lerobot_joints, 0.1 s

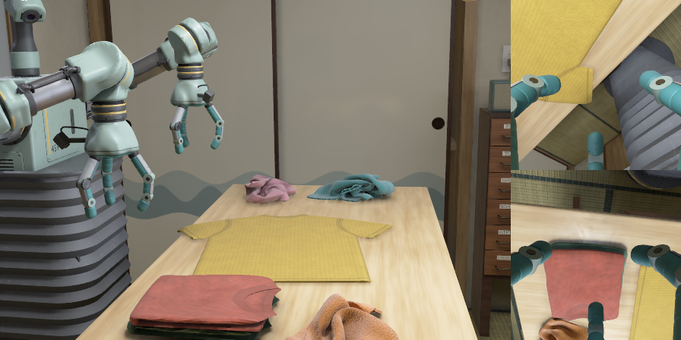R joints 96 69 -76 116 -130 136 112, 397 -371 1019, 0 0 -100, 41 91 0, 83, tips 0 -55 147, 40 23 147, -40 23 147. L joints 115 12 -94 96 -101 108 -60, 437 -13 1069, 0 0 -100, -31 -95 0, 83, tips 0 55 147, 40 -23 147, -40 -23 147. Torso joints 325. Base. Camera 850 -1367 1290, -19 96 -20, 98 19 -3
{"right_j1.pos": 96.4, "right_j2.pos": 69.3, "right_j3.pos": -76.4, "right_j4.pos": 115.9, "right_j5.pos": -129.9, "right_j6.pos": 135.5, "right_j7.pos": 111.8, "right_grip.pos": 58, "right_thumb_x.pos": 0.0, "right_thumb_y.pos": -55.1, "right_thumb_z.pos": 146.7, "right_index_x.pos": 40.2, "right_index_y.pos": 23.2, "right_index_z.pos": 146.8, "right_middle_x.pos": -40.2, "right_middle_y.pos": 23.2, "right_middle_z.pos": 146.8, "left_j1.pos": 114.8, "left_j2.pos": 11.6, "left_j3.pos": -93.9, "left_j4.pos": 95.7, "left_j5.pos": -100.5, "left_j6.pos": 108.1, "left_j7.pos": -59.8, "left_grip.pos": 58, "left_thumb_x.pos": 0.0, "left_thumb_y.pos": 55.2, "left_thumb_z.pos": 147.0, "left_index_x.pos": 40.2, "left_index_y.pos": -23.4, "left_index_z.pos": 146.9, "left_middle_x.pos": -40.2, "left_middle_y.pos": -23.4, "left_middle_z.pos": 146.9, "t1.pos": 324.9, "forward.pos": 0.0, "left.pos": 0.0, "turn_left.pos": 0.0}

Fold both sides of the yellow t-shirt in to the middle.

{"right_j1.pos": 93.0, "right_j2.pos": 64.0, "right_j3.pos": -73.7, "right_j4.pos": 115.1, "right_j5.pos": -131.4, "right_j6.pos": 135.4, "right_j7.pos": 126.5, "right_grip.pos": 45, "right_thumb_x.pos": 0.0, "right_thumb_y.pos": -46.2, "right_thumb_z.pos": 146.7, "right_index_x.pos": 30.2, "right_index_y.pos": 17.2, "right_index_z.pos": 146.8, "right_middle_x.pos": -30.2, "right_middle_y.pos": 17.2, "right_middle_z.pos": 146.8, "left_j1.pos": 113.8, "left_j2.pos": 14.7, "left_j3.pos": -94.7, "left_j4.pos": 100.3, "left_j5.pos": -101.0, "left_j6.pos": 106.3, "left_j7.pos": -65.7, "left_grip.pos": 45, "left_thumb_x.pos": 0.0, "left_thumb_y.pos": 47.1, "left_thumb_z.pos": 147.0, "left_index_x.pos": 30.2, "left_index_y.pos": -17.4, "left_index_z.pos": 146.9, "left_middle_x.pos": -30.2, "left_middle_y.pos": -17.4, "left_middle_z.pos": 146.9, "t1.pos": 324.9, "forward.pos": 0.0, "left.pos": 0.2, "turn_left.pos": 0.0}
